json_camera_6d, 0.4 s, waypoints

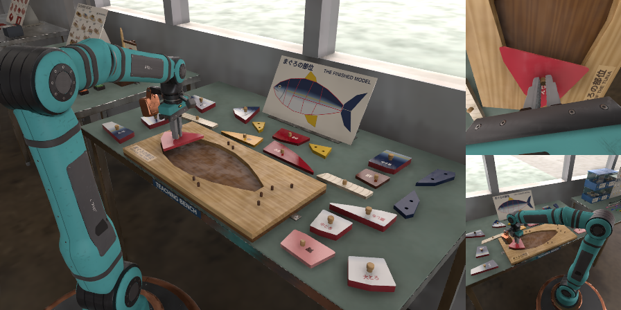R -190 -71 1349, 3 87 49, -46 45 -77, 11. Base. Camera 663, -3 -87 -49
{"arm": {"position": [-0.190, -0.071, 1.349], "rotation": [0.890, 0.202, -0.409, -0.455, 0.451, -0.768], "gripper": 0.011}, "base": [0.000, 0.000, 0.000]}

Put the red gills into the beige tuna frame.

{"arm": {"position": [-0.190, -0.069, 1.351], "rotation": [0.891, 0.202, -0.407, -0.454, 0.452, -0.768], "gripper": 0.000}, "base": [0.000, 0.000, 0.000]}
